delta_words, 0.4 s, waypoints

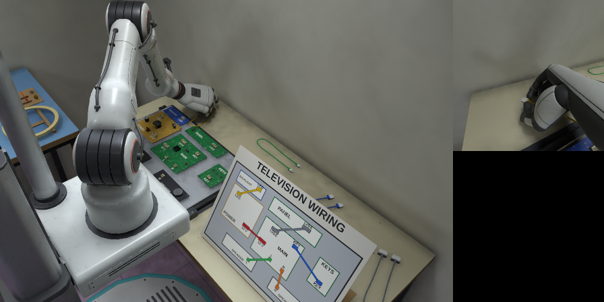R -100 969 1347, -1 86 51, 100 0 2, 1, tips 25 49 154, 26 80 156, 9 62 97, -14 58 87, -30 57 78. Base. Camera 967, 0 67 74, 100 0 0

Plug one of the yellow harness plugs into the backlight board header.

R left 1 up 16 near 5 tipaway 0 close 1t500503499i500497498m500501497r500501497l500501498 B500500500
